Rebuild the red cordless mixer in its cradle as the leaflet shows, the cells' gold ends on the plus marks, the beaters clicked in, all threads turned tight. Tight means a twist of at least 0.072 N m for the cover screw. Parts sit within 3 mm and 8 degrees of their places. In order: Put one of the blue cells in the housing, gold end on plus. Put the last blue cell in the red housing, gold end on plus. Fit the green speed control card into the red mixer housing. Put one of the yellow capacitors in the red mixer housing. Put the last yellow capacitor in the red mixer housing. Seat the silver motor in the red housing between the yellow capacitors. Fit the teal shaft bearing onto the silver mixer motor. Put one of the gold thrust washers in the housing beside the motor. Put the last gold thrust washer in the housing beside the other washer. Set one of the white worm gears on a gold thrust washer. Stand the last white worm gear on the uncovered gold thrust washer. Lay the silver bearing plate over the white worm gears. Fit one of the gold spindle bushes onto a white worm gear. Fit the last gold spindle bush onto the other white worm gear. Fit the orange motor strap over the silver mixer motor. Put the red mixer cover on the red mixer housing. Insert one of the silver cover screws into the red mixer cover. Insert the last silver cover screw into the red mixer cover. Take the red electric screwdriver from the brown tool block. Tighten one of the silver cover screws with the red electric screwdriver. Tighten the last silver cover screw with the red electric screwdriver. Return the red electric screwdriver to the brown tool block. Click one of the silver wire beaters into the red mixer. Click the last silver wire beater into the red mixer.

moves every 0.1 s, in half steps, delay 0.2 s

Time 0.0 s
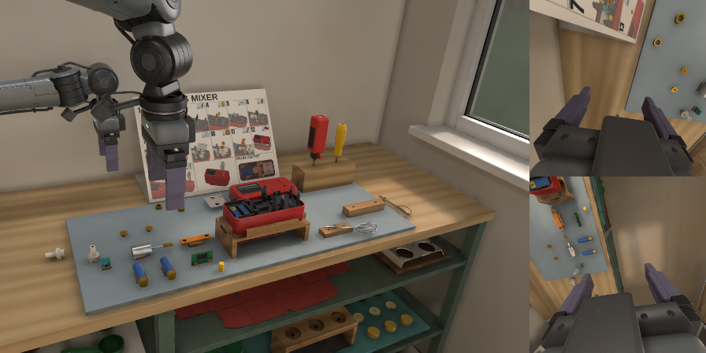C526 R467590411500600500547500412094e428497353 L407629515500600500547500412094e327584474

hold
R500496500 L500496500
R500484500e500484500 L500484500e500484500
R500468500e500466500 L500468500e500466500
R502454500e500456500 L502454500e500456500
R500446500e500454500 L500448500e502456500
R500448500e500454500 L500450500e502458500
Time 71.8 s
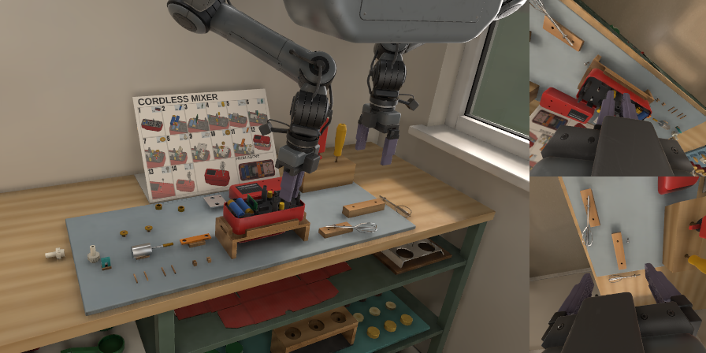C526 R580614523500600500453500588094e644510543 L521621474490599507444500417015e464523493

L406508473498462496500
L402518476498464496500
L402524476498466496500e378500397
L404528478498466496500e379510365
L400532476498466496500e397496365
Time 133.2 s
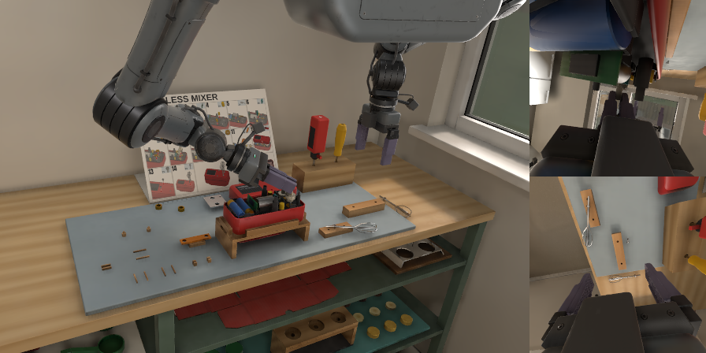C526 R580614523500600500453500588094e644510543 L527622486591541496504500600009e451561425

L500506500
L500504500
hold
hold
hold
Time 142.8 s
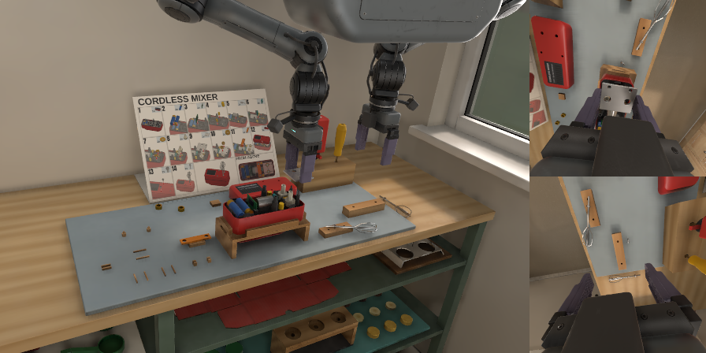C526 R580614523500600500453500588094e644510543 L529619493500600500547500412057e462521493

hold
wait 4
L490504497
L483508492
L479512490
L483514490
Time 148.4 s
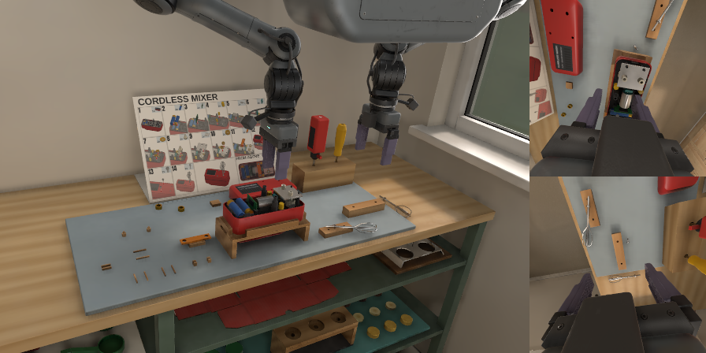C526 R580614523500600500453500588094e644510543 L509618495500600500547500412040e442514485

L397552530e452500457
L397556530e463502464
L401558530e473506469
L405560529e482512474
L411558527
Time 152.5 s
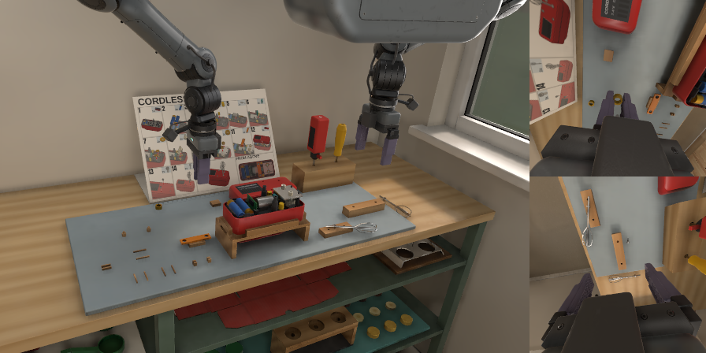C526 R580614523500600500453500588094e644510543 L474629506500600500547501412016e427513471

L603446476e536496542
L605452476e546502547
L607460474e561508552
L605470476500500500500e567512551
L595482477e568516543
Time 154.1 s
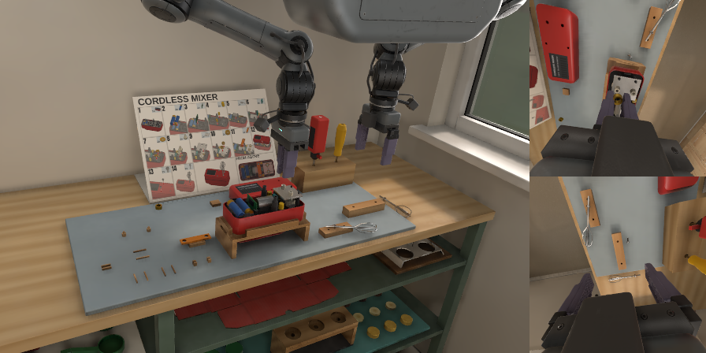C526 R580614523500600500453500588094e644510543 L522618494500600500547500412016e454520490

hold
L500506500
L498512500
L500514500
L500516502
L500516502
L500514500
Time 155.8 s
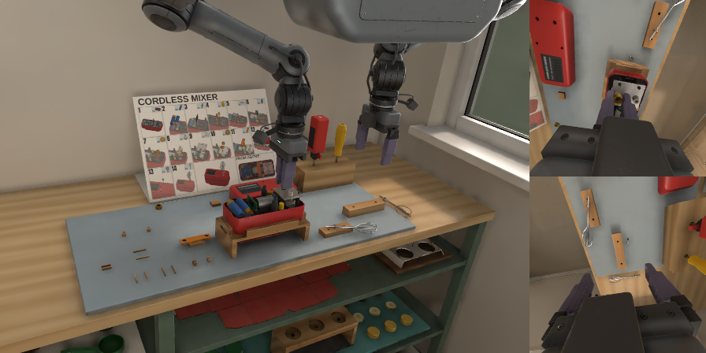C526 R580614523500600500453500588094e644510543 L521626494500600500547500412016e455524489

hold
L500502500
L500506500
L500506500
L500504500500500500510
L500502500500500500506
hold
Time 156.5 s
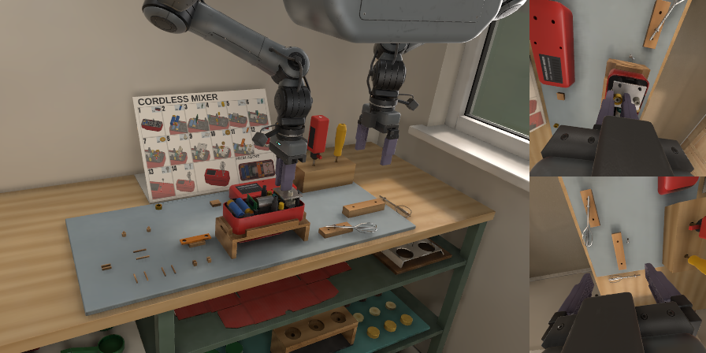C526 R580614523500600500453500588094e644510543 L521627494500600500547500412016e455525488

hold
hold
hold
L500498500
L500488500
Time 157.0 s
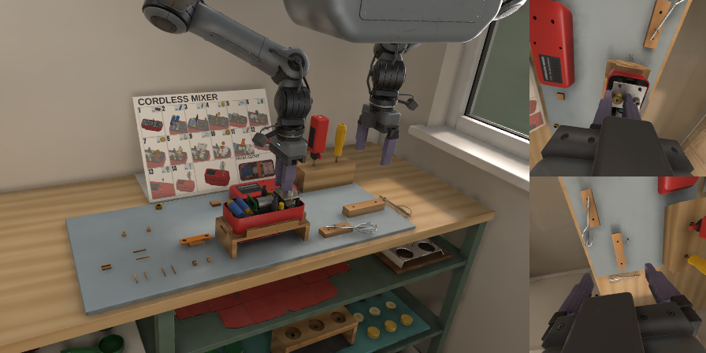C526 R580614523500600500453500588094e644510543 L521627494500600500547500412022e455525488

L498474500500500500509
L490462503
L477458506
L455468510
L432482513e444468480
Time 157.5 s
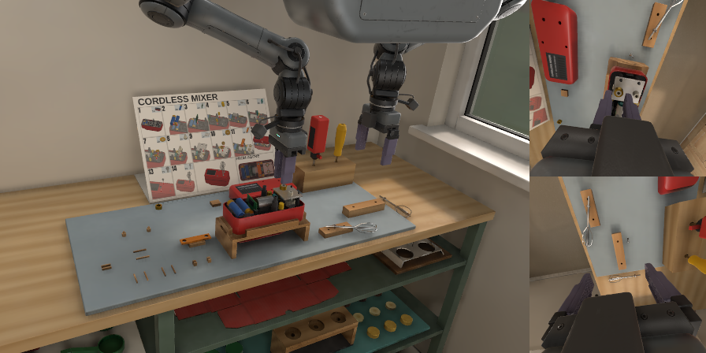C526 R580614523500600500453500588094e644510543 L519619495500600500547500412028e452521489

L412502517e433472467
L400518520e428476457
L394530520e434484451
L393536522e442488452
L398540520e454494455
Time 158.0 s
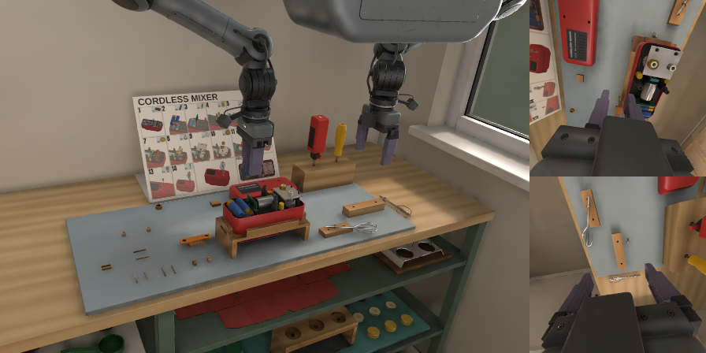C526 R580614523500600500453500588094e644510543 L495621500500600500547500412031e434514479

L398544520e462498458
L400546520e471500465
L402548520e481504472
L403550521e488512477
L404552519e494514483
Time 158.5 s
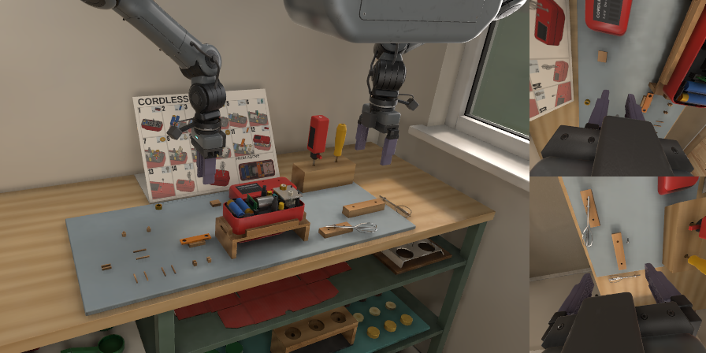C526 R580614523500600500453500588094e644510543 L467633505500600500547500412031e425514469

L412550517e501516492
L424544517e503522488
L440536514e505530486
L453530507
L469522505
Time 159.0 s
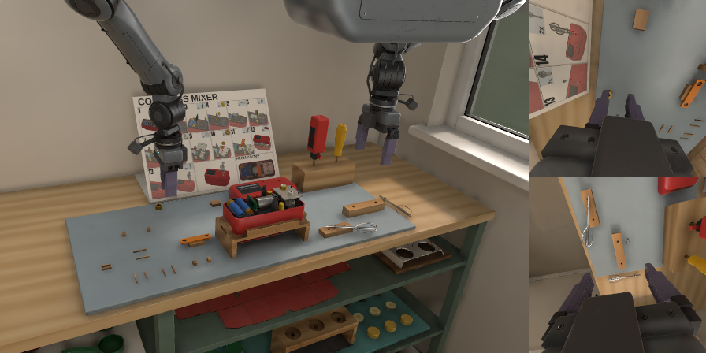C526 R580614523500600500453500588094e644510543 L444646510500600500547500412031e426519466

L483514504
hold
hold
hold
hold
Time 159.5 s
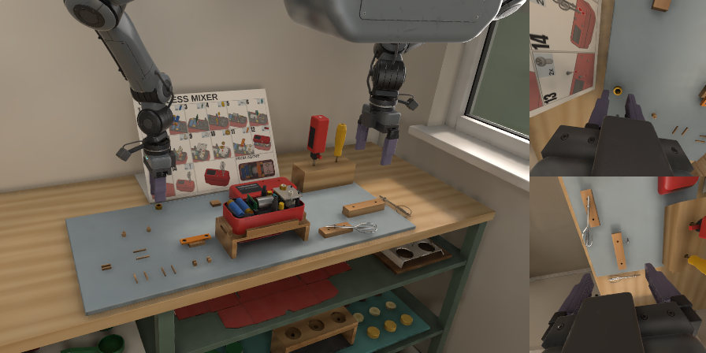C526 R580614523500600500453500588094e644510543 L440650511500600500547500412031e427522465

hold
L500506500
L500514500
L502518500
L500518500
L500518500
L502518500
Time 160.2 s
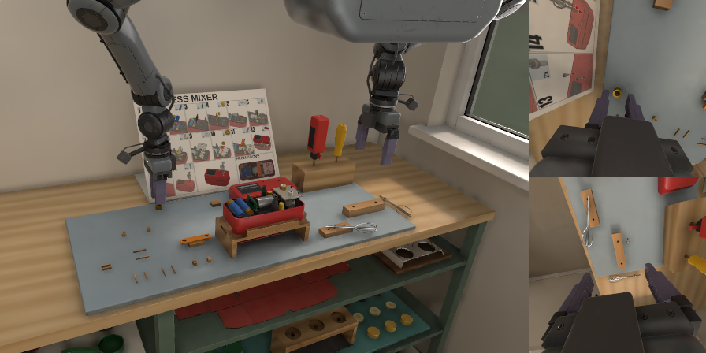C526 R580614523500600500453500588094e644510543 L440653511500600500547500412031e429524466

L502516500
L500514500
L498510500
L500508500500500500478
hold
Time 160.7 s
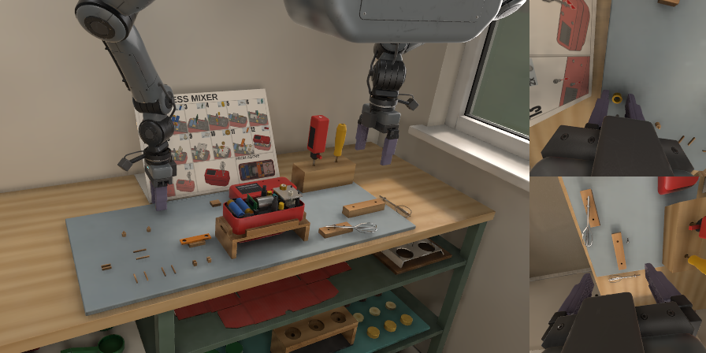C526 R580614523500600500453500588094e644510543 L440657511500600500547500412031e431527467

hold
hold
hold
hold
L500498502500500500493
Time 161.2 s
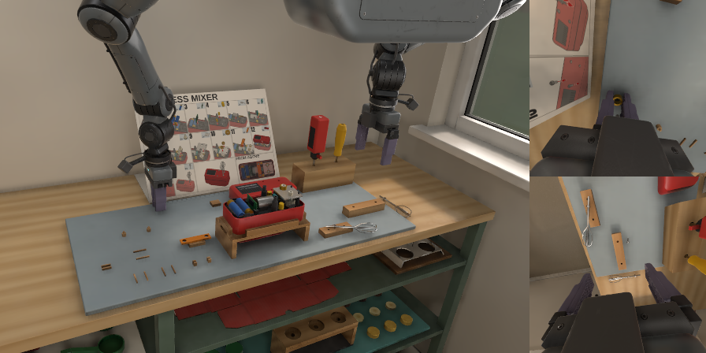C526 R580614523500600500453500588094e644510543 L440658511500600500547500412017e432528467

L500484500
L502468500
L510450497
L527434491
L552424483e467452489
L576420479e475454493
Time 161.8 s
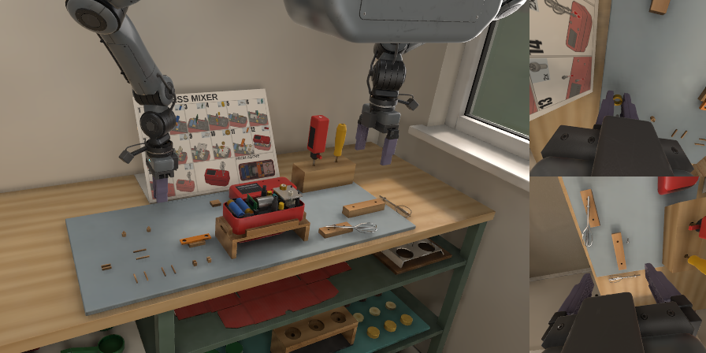C526 R580614523500600500453500588094e644510543 L443647510500600500547500412017e425521464

L591428475e486468501
L599434472e495480508
L603442470e506490517
L605446470e515492528
L607452470
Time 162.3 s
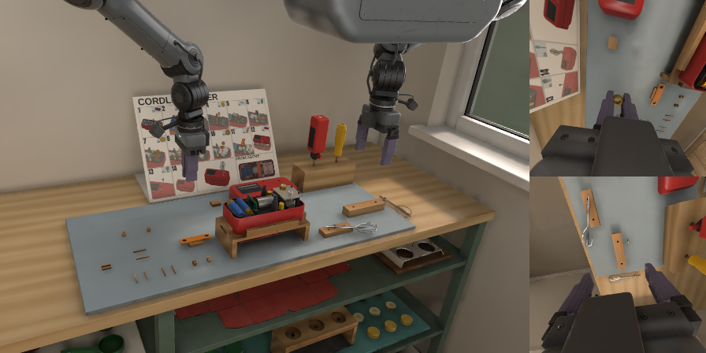C526 R580614523500600500453500588094e644510543 L467627503500600500547501412017e422513465

L610458469
L612462467
L612464469
L612470469e570516561
L614478469e585506571
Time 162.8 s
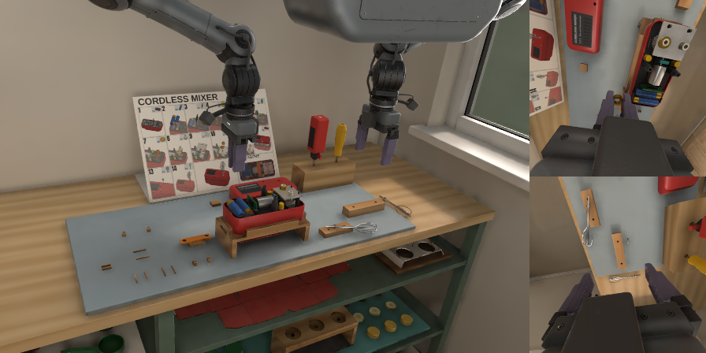C526 R580614523500600500453500588094e644510543 L498615494500600500547500412017e433515477

L601490472e590498567
L585500476e580506548
L562514482
L541524488
L521526494
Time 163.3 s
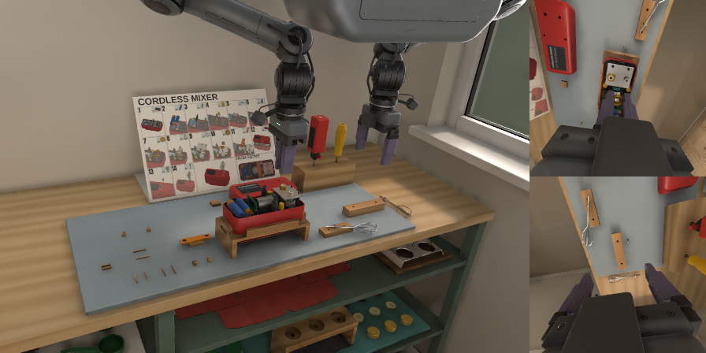C526 R580614523500600500453500588094e644510543 L523614487500600500547500412017e455518491

L504520498
L498512500
hold
hold
hold
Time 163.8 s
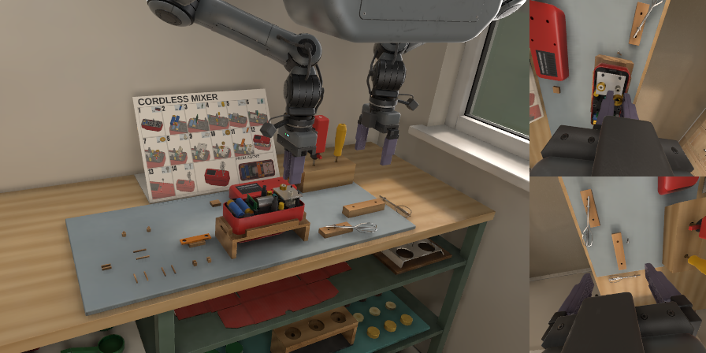C526 R580614523500600500453500588094e644510543 L525618486500600500547500412017e457522491

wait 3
L502506500
L502512500
L502514500
L502514500
L500516500
L500516500
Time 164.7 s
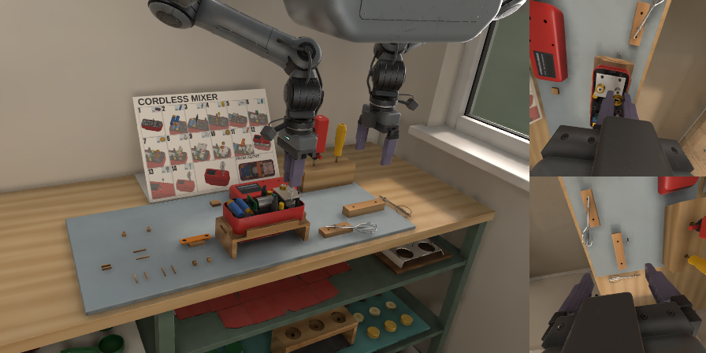C526 R580614523500600500453500588094e644510543 L526621487500600500547500412017e458523490

L500512500
L500506500
L500506500
L500506500
L500506500
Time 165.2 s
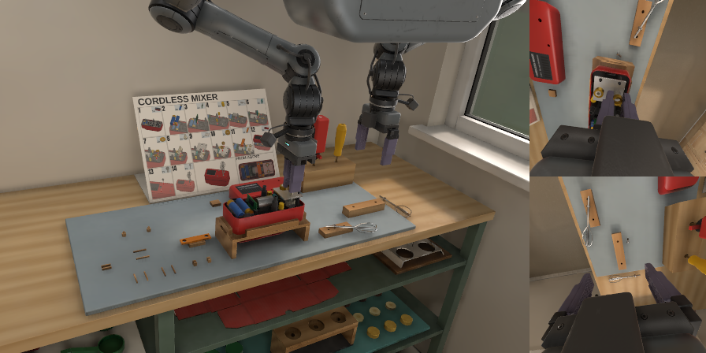C526 R580614523500600500453500588094e644510543 L526624487500600500547500412017e458525490

L500506500
L500506500
L500506500
hold
hold
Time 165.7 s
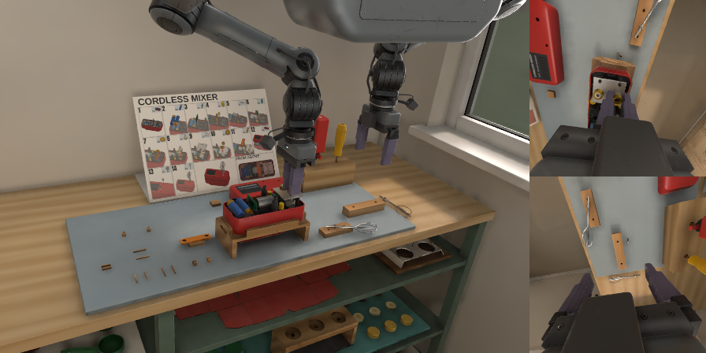C526 R580614523500600500453500588094e644510543 L526626487500600500547500412017e458526489

hold
L500502500
L500506500
L500506500
L500504500500500500510
L500502500500500500506
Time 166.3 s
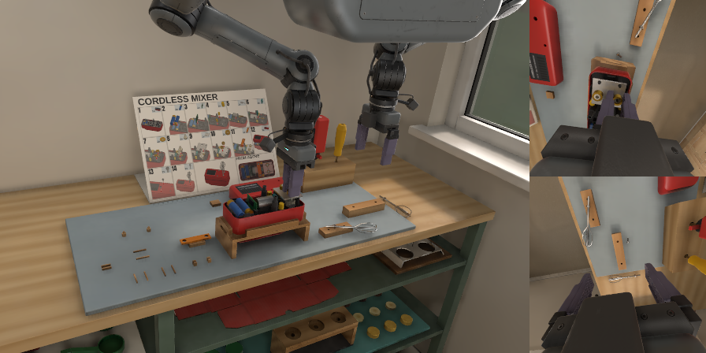C526 R580614523500600500453500588094e644510543 L526627487500600500547500412017e459526489

hold
hold
hold
hold
L500498500
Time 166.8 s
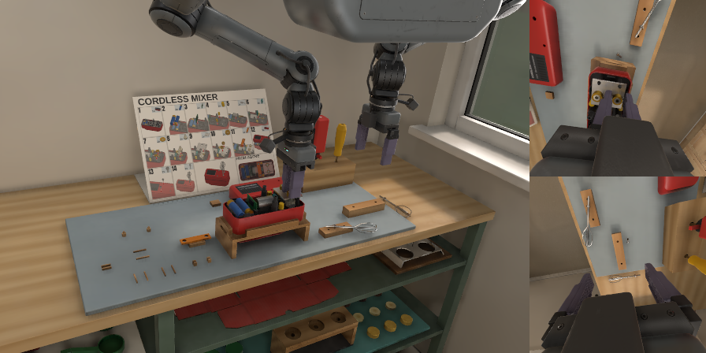C526 R580614523500600500453500588094e644510543 L526627487500600500547500412023e459526489

L500486500
L498472500500500500510
L484460496
L465456490e462466500
L433462485e435460486
L408474479e409462463
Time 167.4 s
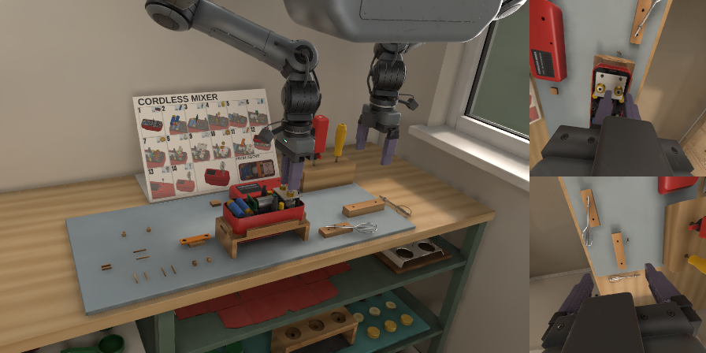C526 R580614523500600500453500588094e644510543 L522619486500600500547500412033e454521489

L392492473e397468442
L388508473e397474425
L390524473e406482414
L392540473e420486412
L402558476e435510401
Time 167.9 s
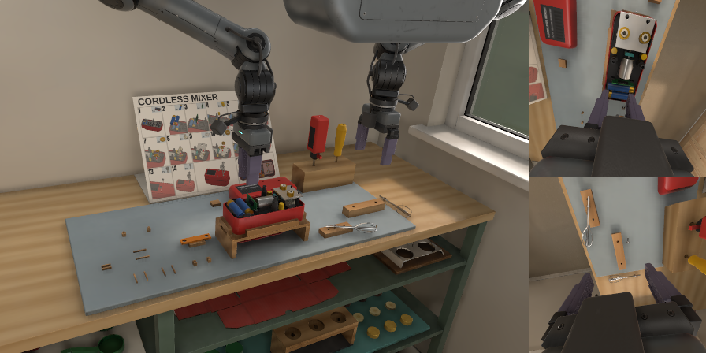C526 R580614523500600500453500588094e644510543 L493618479500600500547500412033e428513473

L413572481e453526405
L433582483e475536423
L453582489e495542447
L473574491
L488560497
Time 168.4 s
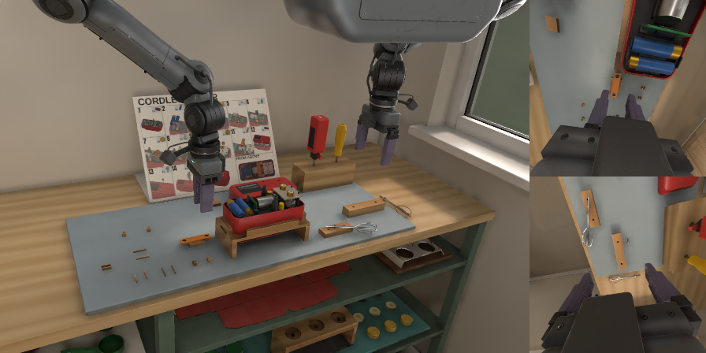C526 R580614523500600500453500588094e644510543 L472638474500600499547500412033e418520451

L496540500
L498524500
L500510500
hold
hold
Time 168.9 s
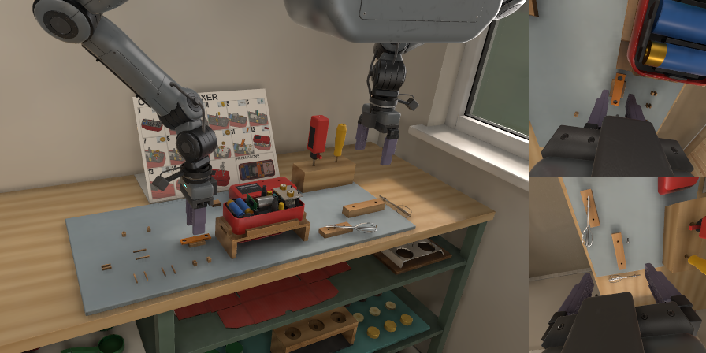C526 R580614523500600500453500588094e644510543 L470648473500600500547500412033e420526450

L500500500
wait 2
L500506500
L500512500
L500516500
L500516500
L500516500
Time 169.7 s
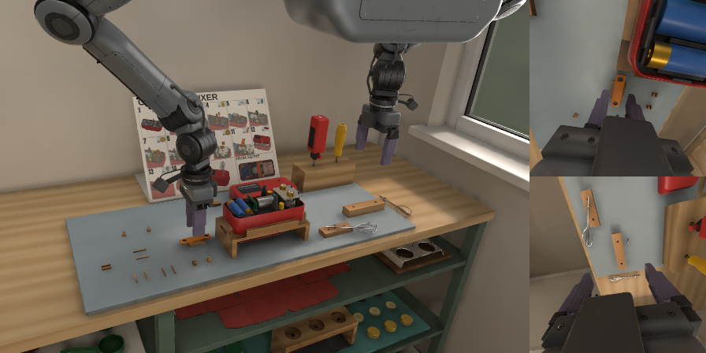C526 R580614523500600500453500588094e644510543 L470650474500600500547500412033e421527450

L500516500
L498516500
L500514500
L500510500
L500506500500500500477
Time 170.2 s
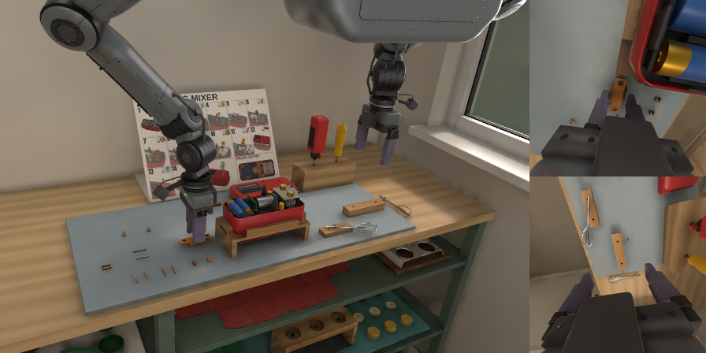C526 R580614523500600500453500588094e644510543 L470654473500600500547500412033e423529451

L500504500
hold
hold
hold
hold
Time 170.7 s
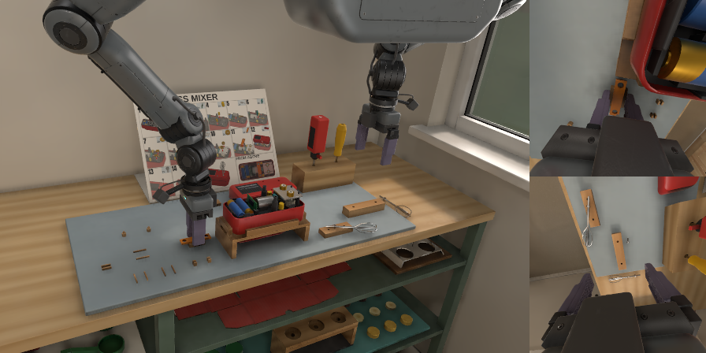C526 R580614523500600500453500588094e644510543 L470656473500600500547500412017e423530451

L500498500
L500484500500500500493e494488503
L500468500e486478501
L500448500500506500500e480468496
L504430500500512500500e476460496
L512412505500520500500e476452504
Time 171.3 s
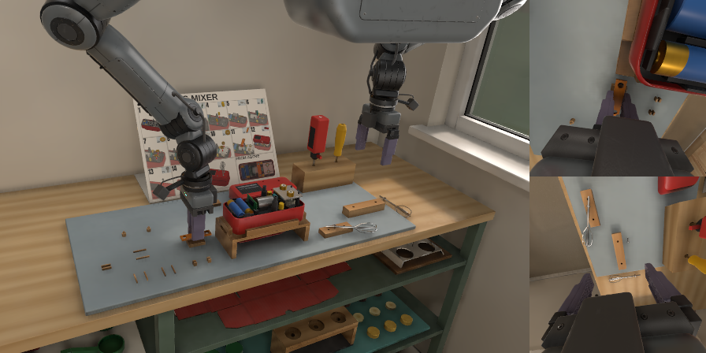C526 R580614523500600500453500588094e644510543 L471651473500600500546500411017e421526451

L520402506500528500500e481450512
L531406507498536500500e491454527
L541414510498544500500e504462541
L553428515500552500500e517472556
L559444516500556500500e531480569
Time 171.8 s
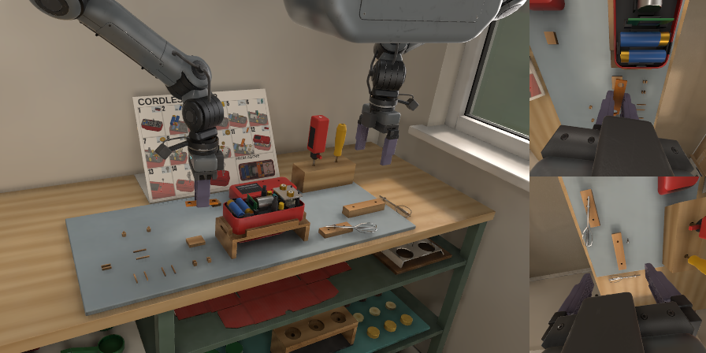C526 R580614523500600500453500588094e644510543 L476626475500600500522500402017e417513455

L565462516498560500500
L568474519498562500500
L570486519500564500500
L569496517500564500500
L567506517500562500500
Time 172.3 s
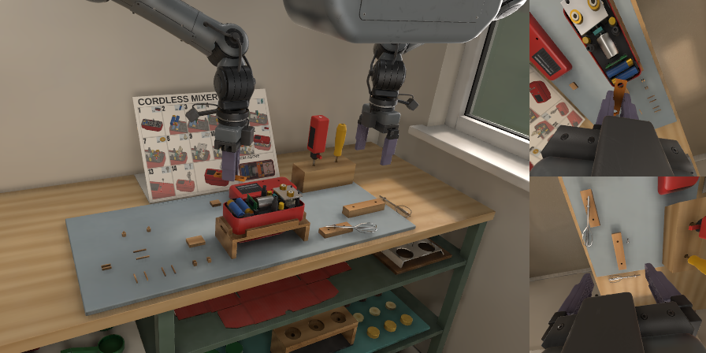C526 R580614523500600500453500588094e644510543 L493614480501600500466500406017e429511475

L563512516500560500500e567508555
L555514513500554500500e558506544
L543516512502546500500e547506531
L527516509500538500500
L516512504500528498500
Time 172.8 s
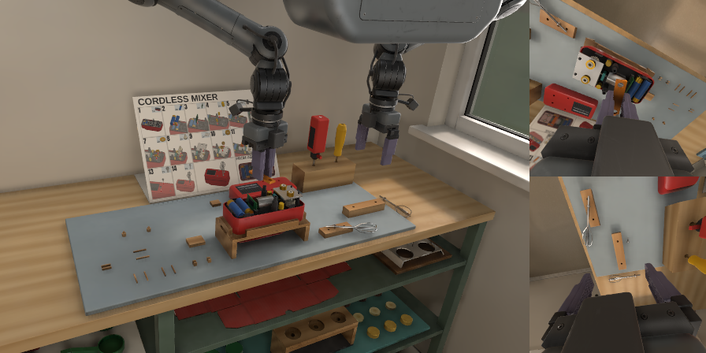C526 R580614523500600500453500588094e644510543 L510616484500600500421500438017e445513488

L508512501500514498500
L502516500
hold
hold
L498500500
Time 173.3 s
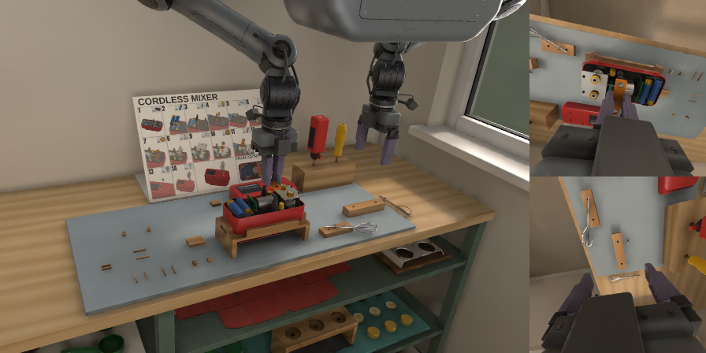C526 R580614523500600500453500588094e644510543 L513620485501600500412500453017e448515489

hold
L500500500
hold
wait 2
L500506500
L500512500
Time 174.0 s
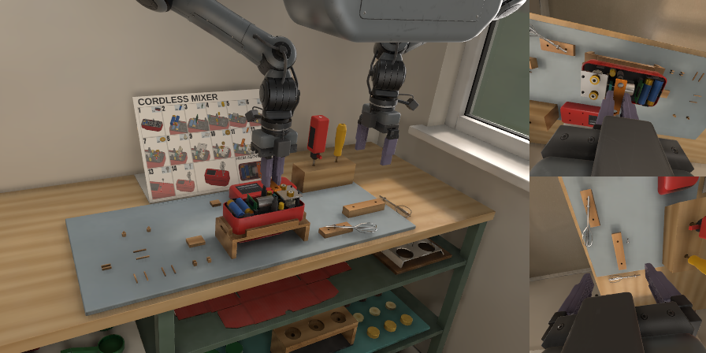C526 R580614523500600500453500588094e644510543 L513620485501600500412500453017e448515489

L502514500
L502514500
L500510500
L500508500
L500506500
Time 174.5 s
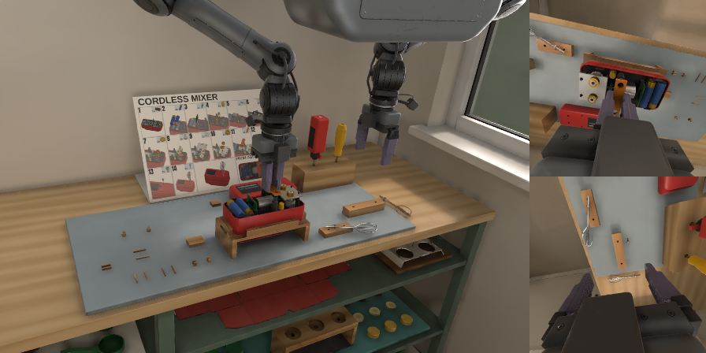C526 R580614523500600500453500588094e644510543 L513624485501600500412500453017e448517488

L500506500
L500506500
L500506500
L500508498
L500510498500500500500
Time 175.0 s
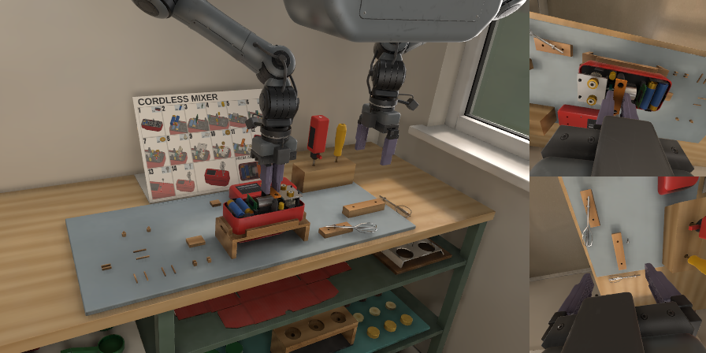C526 R580614523500600500453500588094e644510543 L513625485500600500412500453017e449518488

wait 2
L500504498
L500498498
L498496498
L498496500
hold
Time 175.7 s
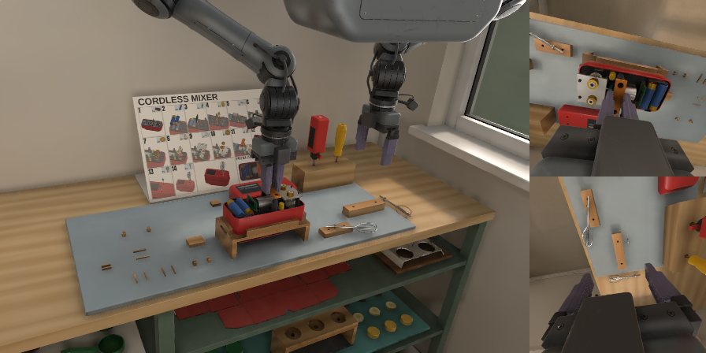C526 R580614523500600500453500588094e644510543 L513625485500600500412500453017e448518488

hold
L500502500
L500504500
L500506500
L500506500
L500506500
